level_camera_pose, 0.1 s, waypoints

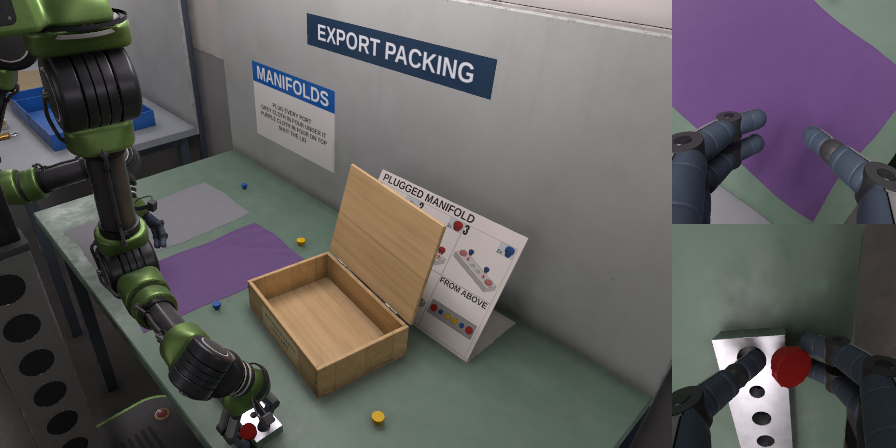R -150 842 607, 0 100 0, -75 0 -66, 28, tips 0 -23 145, 12 21 146, -12 22 146. L -456 766 1082, 36 93 -5, -31 7 -95, 30, tips 0 24 146, 12 -22 146, -12 -23 147. Base. Camera 871, 0 54 84, 100 -1 0
R462711402500600500425500434028t500500500i500500500m500500500 L386692521536593495469507405030t500500500i500500500m500500500 B500500500

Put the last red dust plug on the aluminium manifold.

R463708402500600500426500433026t500502500i500499500 L386692521536593495469507405029
